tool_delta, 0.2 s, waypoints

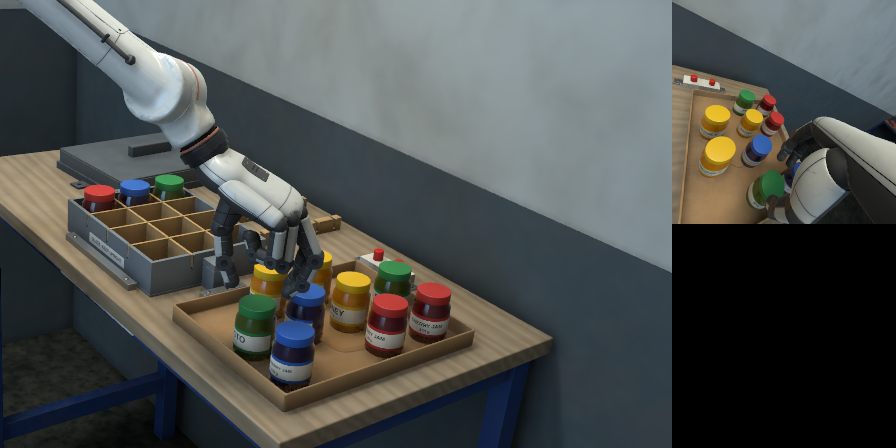R -37 570 1178, 3 100 1, 100 -3 -8, 59, tips 21 26 177, 34 106 178, 9 107 178, -14 57 94, -30 56 85. Base. Camera 690, 4 38 93, 99 -12 0

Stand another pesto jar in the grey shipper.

R498502500499499500500t500500500m500500499r500500500l501500500 B500500500
